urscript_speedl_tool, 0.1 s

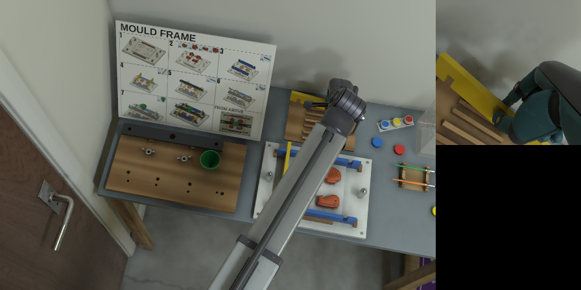R 305 1249 673, 0 100 1, 22 -1 98, 0, tips 22 42 122, 21 61 122, 5 29 74, -8 27 70, -17 29 63. Base. Camera 1318, 0 92 40, 100 1 0

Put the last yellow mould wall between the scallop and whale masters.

speedl(in_tool([-0.047, -0.117, -0.102, 0.04, -0.01, 0.80]), a=5)
rq_move(255)
set_thumb([0.000, 0.000, 0.000])
set_index([0.000, 0.000, 0.000])
set_middle([0.000, 0.000, 0.000])
set_ring([0.000, 0.000, 0.000])
set_little([0.000, 0.000, 0.000])
set_base([0.000, 0.000, 0.00])
